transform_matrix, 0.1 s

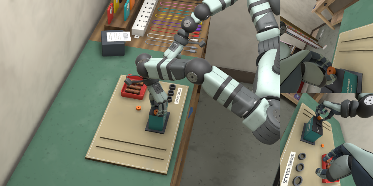R 463 -197 998, -1 0 -100, 58 81 0, 13, tips 12 22 104, 13 57 106, 6 37 62, -8 34 55. L 481 42 966, 0 0 -100, 80 -60 0, 19, tips 12 -24 105, 20 -56 105, 5 -55 105, -8 -36 47. Base. Camera 265 1357 2236, 16 -73 -66, -97 -23 2
right matrix: -0.813 0.582 -0.008 0.463 0.582 0.813 0.004 -0.197 0.008 -0.001 -1.000 0.998; gripper: 0.013; thumb: 0.012 0.022 0.104; index: 0.013 0.057 0.106; middle: 0.006 0.037 0.062; ring: -0.008 0.034 0.055
left matrix: 0.603 0.798 0.002 0.481 0.798 -0.603 -0.001 0.042 0.001 0.002 -1.000 0.966; gripper: 0.019; thumb: 0.012 -0.024 0.105; index: 0.020 -0.056 0.105; middle: 0.005 -0.055 0.105; ring: -0.008 -0.036 0.047
base: 0.000 0.000 0.000

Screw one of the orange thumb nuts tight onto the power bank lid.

right matrix: -0.813 0.582 -0.008 0.464 0.582 0.813 0.003 -0.197 0.008 -0.002 -1.000 0.998; gripper: 0.012; thumb: 0.013 0.022 0.104; index: 0.013 0.057 0.105; middle: 0.006 0.036 0.062
left matrix: 0.310 0.951 0.003 0.482 0.951 -0.310 -0.011 0.043 -0.010 0.007 -1.000 0.966; gripper: 0.024; thumb: 0.013 -0.020 0.105; index: 0.020 -0.060 0.105; middle: 0.005 -0.059 0.105
